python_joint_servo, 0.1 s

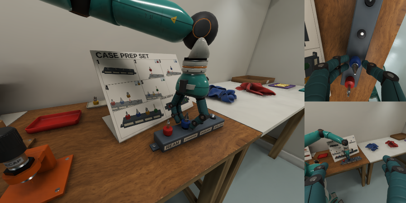R joints 33 60 52 138 -64 92 -72, 277 -248 430, 57 74 -35, 78 -62 -4, 126, tips 0 -75 146, 12 74 147, -12 74 147. L joints 93 55 -91 102 -87 72 -39, 453 156 60, 0 0 -100, -23 -97 0, 29, tips 0 24 145, 12 -23 147, -12 -22 146. Torso joints 485. Head 41 22. Camera 179 60 238, 70 60 -38, 65 -76 0
right.servo_j([0.582, 1.055, 0.906, 2.409, -1.117, 1.603, -1.252])
right.gripper.move(0.126)
right.move_thumb(0.000, -0.075, 0.146)
right.move_index(0.012, 0.074, 0.147)
right.move_middle(-0.012, 0.074, 0.147)
left.servo_j([1.626, 0.962, -1.589, 1.773, -1.515, 1.250, -0.673])
left.gripper.move(0.029)
left.move_thumb(0.000, 0.024, 0.145)
left.move_index(0.012, -0.023, 0.147)
left.move_middle(-0.012, -0.022, 0.146)
torso.move(0.485)
head.move(0.708, 0.391)

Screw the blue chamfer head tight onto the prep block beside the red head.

right.servo_j([0.580, 1.052, 0.903, 2.409, -1.119, 1.604, -1.254])
left.servo_j([1.636, 0.957, -1.609, 1.769, -1.506, 1.238, -0.195])
left.gripper.move(0.030)
left.move_thumb(0.000, 0.023, 0.145)
left.move_middle(-0.012, -0.023, 0.146)
